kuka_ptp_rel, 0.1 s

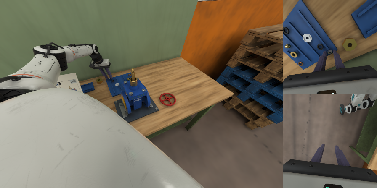R joints -8 125 0 72 126 -92 9, 382 -588 1128, 0 0 -100, 40 92 0, 45. L joints 72 70 -94 39 111 -65 3, 447 688 808, 18 -4 -98, -61 78 -14, 29. Torso joints 364. Base. Head 40 49. Camera 130 50 1330, 50 43 -75, 64 -76 0

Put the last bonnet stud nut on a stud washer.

L: GRIP(11.0)
